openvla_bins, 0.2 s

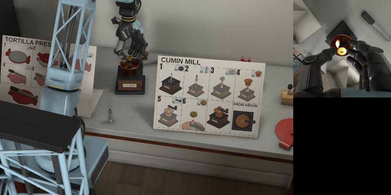R -74 -185 1906, 0 77 64, 73 -44 52, 35, tips 0 -31 176, 30 28 178, 0 28 178, -30 28 178. Camera 1237, 0 -77 -63

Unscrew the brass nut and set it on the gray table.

128 128 128 128 181 172 59 128 128 128 128 128 128 128 128 128 128 128 128
